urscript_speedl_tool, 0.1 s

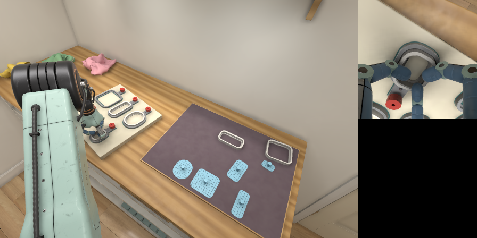R -355 692 549, 0 100 0, -73 0 68, 19, tips 0 -19 127, 15 8 126, -14 8 126. Base. Camera 1551, 3 72 69, 100 -4 0

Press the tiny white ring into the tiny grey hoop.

speedl(in_tool([0.000, 0.000, 0.000, 0.00, 0.00, 0.00]), a=5)
rq_move(251)
set_thumb([0.000, 0.000, 0.000])
set_index([-0.011, -0.002, 0.015])
set_middle([-0.009, 0.004, 0.015])
set_base([0.000, 0.000, 0.00])
